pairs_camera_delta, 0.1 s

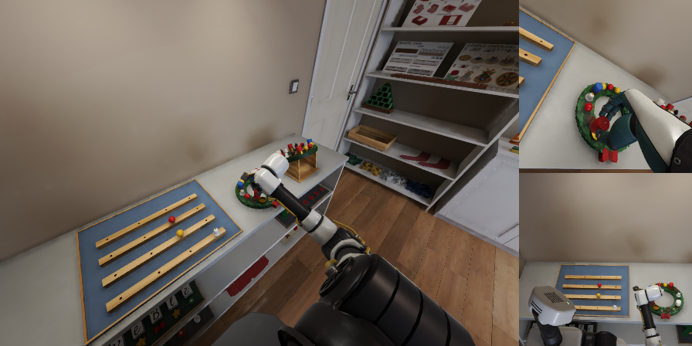R -10 75 762, -2 78 62, -43 -57 70, 22, tips 15 27 124, 24 64 125, 6 63 125, -10 42 56, -22 42 51. Base. Camera 1473, 2 -78 -63

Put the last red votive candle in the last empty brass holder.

position x=+24 y=+2 z=+21 rotation rx=+0.3 ry=+3.9 rz=+3.2 grip=-14 thumb thumb_x=+1 thumb_y=+16 thumb_z=-4 index index_x=-1 index_y=-8 index_z=-2 middle middle_x=+1 middle_y=-7 middle_z=-3 ring ring_x=+0 ring_y=+0 ring_z=+0 little little_x=+1 little_y=-1 little_z=+1 | base forward=+0 left=+0 turn_left=+0.0
